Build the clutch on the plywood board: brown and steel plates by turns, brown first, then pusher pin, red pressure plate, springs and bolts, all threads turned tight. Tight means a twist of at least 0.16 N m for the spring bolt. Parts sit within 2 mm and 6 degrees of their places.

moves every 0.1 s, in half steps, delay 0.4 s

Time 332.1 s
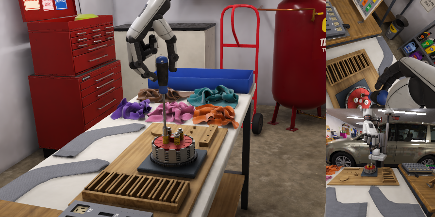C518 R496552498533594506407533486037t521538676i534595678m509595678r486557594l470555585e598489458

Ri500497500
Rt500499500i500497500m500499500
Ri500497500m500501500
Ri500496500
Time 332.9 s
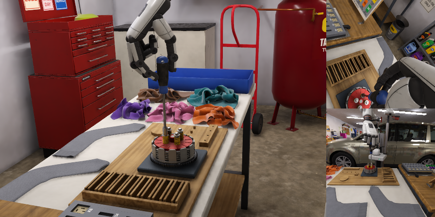C518 R496552498533594505407533487032t521538676i534591678m509592678r486557594l470555585e598489458

Rt501509498i500495499m500495498r500500496l501501496
Rt501510498m499494498r500500496l501501496
Rt501511497i499494498r500501496
R504492500t501512497i499493498m500493498r500501496l500501497
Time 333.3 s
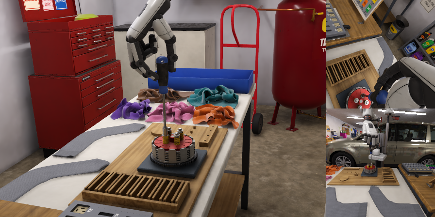C518 R496552498533594505407533487029t521541676i533591678m509591678r486557591l470555582e598489458

R506486501500496500500m500493498r499501496l500501497
R512478503499482502500t501513497r499501496l500501497
R520478505499466502500r499501497l500501497
R531486509499444502500t501514497i498492498m500492497r500502497l500501498
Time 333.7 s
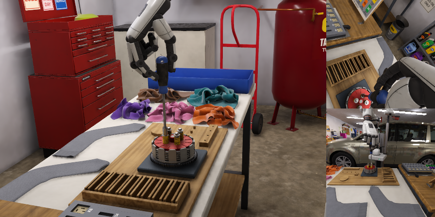C518 R496552498533594505407533487028t521541676i534591678m508591677r486558586l471556577e598489458

R539494512496428503500t501516496i498491498m500491497l500501498
R542498514496422503500r500502499l500501499
R540500515497430501500r499502499
R531500510497448501500i499490497
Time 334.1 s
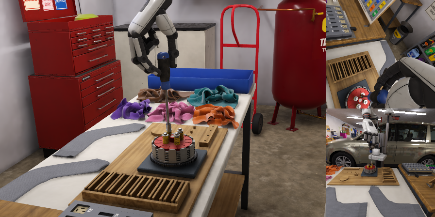C518 R498549499530595510409532474027t521542676i534591678m509590678r486558582l470558574e598488458

R520498510498468499500
R511498505499486497500
hold
hold
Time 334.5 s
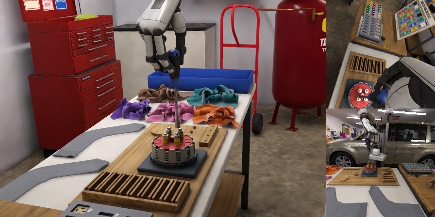C518 R506548502517596524439529426027t521543676i534591678m509590678r486561579l469559572e599489461

hold
hold
R504500500499502502500
hold
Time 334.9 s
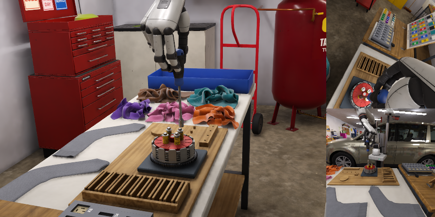C518 R507548503515596525447529420027t521543676i534590678m509590678r485561579l469559572e598489462

R505498498500502504500
hold
R503498499
hold
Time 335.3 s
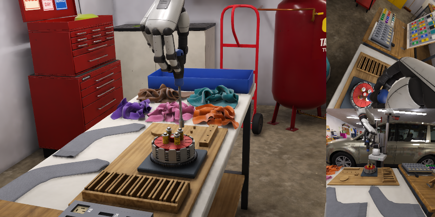C518 R507548503515596524446529421027t521543676i534590678m509590678r485561579l469559572e599489462

hold
hold
R504498502502502501500
R504500502
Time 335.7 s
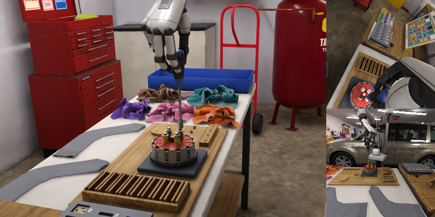C518 R507549503513596524445528421027t521543676i534590678m509590678r485561579l469559572e600489461

R503502499
R503506499
R503506499499500502500
R503504499
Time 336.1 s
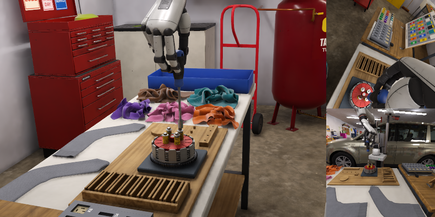C518 R507549503513596525444528422027t521543676i534590678m509590678r485561579l469559572e600488461

R504502502
hold
Rt503515496i498490497m499490496
R503498499
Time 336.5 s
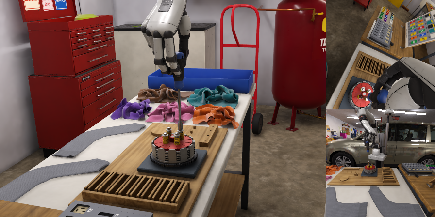C518 R507550503513596525444527422027t521543676i534590678m509590678r485561579l469559572e601488461

hold
R503498499500504500500
R502498501500522500500
R499498502500544500500
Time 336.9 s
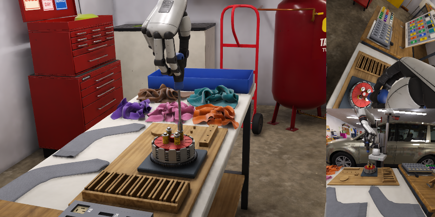C518 R507551503513596525444527422027t521542676i534590678m509590678r485561579l469559572e601488461

R501498503502564501500
R501498503502576501500
R501498503501582503500
R501498503501582503500
